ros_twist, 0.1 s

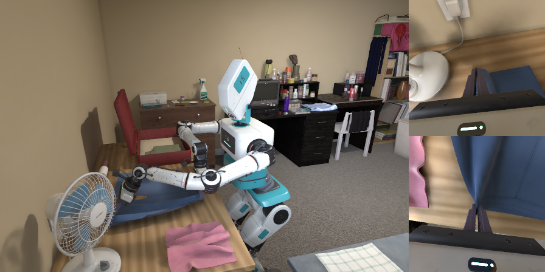R 341 126 48, 0 2 -100, -4 -100 -2, 7. L 787 198 71, 62 -3 -79, -6 -100 0, 4. Base. Camera 642 1236 783, -27 -90 -34, -96 29 -2

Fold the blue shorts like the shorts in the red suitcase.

right_twist: {linear: {x: -0.017, y: -0.050, z: 0.060}, angular: {x: 0.17, y: -0.02, z: 0.17}}
right_gripper: {position: 0.004}
left_twist: {linear: {x: -0.026, y: -0.067, z: 0.111}, angular: {x: 0.00, y: -0.07, z: 0.00}}
left_gripper: {position: 0.006}
cmd_vel: {linear: {x: 0.000, y: 0.000}, angular: {z: 0.00}}
